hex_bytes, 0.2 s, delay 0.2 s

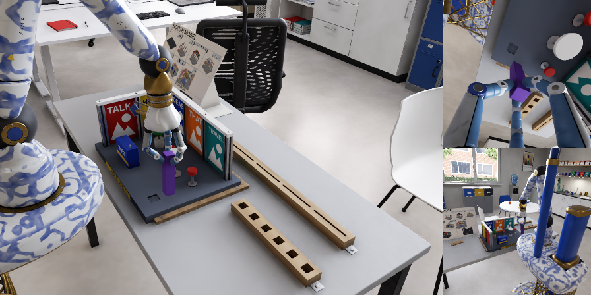R -128 573 847, 6 100 -7, 87 -2 48, 21, tips 0 -16 144, 18 9 145, -18 9 146. Base. Camera 735, 1 54 84, 100 -2 0

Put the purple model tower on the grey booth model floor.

8697B68337FE7F77EAF4C800800800800800800800800800800800800
